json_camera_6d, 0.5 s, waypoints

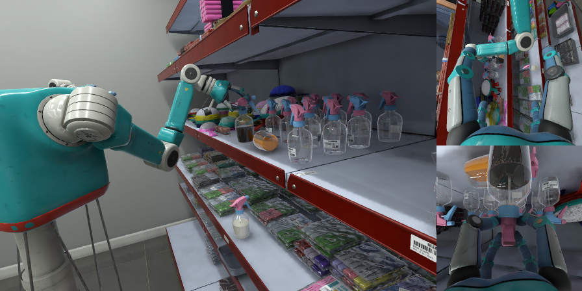R 95 -153 917, 90 41 17, 25 -78 57, 26, tips 0 -24 121, 23 0 121, 0 15 122, -21 0 122. L -456 -161 977, 88 35 -31, -47 62 -63, 126, tips 0 73 123, 73 0 123, 0 -73 123, -73 0 123. Camera 599, -11 -97 -22
{"right": {"position": [0.095, -0.153, 0.917], "rotation": [-0.364, 0.470, 0.804, 0.249, -0.782, 0.571], "gripper": 0.026, "thumb": [0.000, -0.024, 0.121], "index": [0.023, 0.000, 0.121], "middle": [0.000, 0.015, 0.122], "ring": [-0.021, 0.000, 0.122]}, "left": {"position": [-0.456, -0.161, 0.977], "rotation": [0.024, -0.700, -0.713, -0.466, 0.624, -0.628], "gripper": 0.126, "thumb": [0.000, 0.073, 0.123], "index": [0.073, 0.000, 0.123], "middle": [0.000, -0.073, 0.123], "ring": [-0.073, 0.000, 0.123]}}

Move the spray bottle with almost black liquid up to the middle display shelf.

{"right": {"position": [0.151, -0.141, 0.940], "rotation": [-0.374, 0.465, 0.802, 0.236, -0.789, 0.568], "gripper": 0.011, "thumb": [0.000, -0.013, 0.116], "index": [0.007, 0.000, 0.114], "middle": [0.000, -0.004, 0.111], "ring": [0.000, 0.000, 0.111]}, "left": {"position": [-0.456, -0.162, 0.976], "rotation": [0.023, -0.700, -0.714, -0.466, 0.624, -0.627], "gripper": 0.126, "thumb": [0.000, 0.073, 0.123], "index": [0.073, 0.000, 0.123], "middle": [0.000, -0.073, 0.123], "ring": [-0.073, 0.000, 0.123]}}
